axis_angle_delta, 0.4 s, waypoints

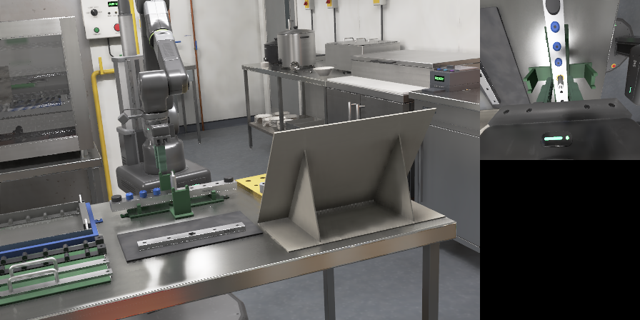R 450 -159 127, 0 0 -100, -98 18 0, 28. Base. Camera 1858 -686 524, -85 47 -26, 50 86 -8

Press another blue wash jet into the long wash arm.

position: 1.6 14.9 -1.2; rotation: 0.00 -0.03 1.00 12.5; gripper: 3.5
base: 0.0 0.0 0.0
